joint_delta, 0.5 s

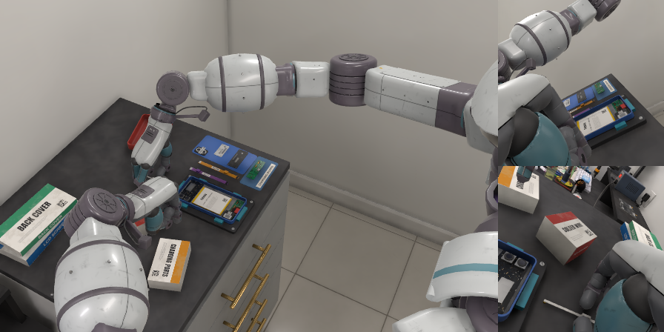R joints 91 27 -70 65 100 -64 -55, 851 -41 896, 1 6 -100, 14 99 6, 3, tips 24 41 133, 27 75 135, 9 54 93. L joints 98 48 -84 93 127 -55 -59, 698 83 977, -9 -28 -96, -3 96 -28, 0, tips 29 -55 100, 26 -60 154, 9 -54 93. Torso joints 477. Base. Camera 218 628 1911, 32 -60 -73, -88 -47 0

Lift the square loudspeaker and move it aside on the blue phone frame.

R514505508516498484520501t500500500i500500500m500500500 Lt500499500i500500500m500500499 B500500500
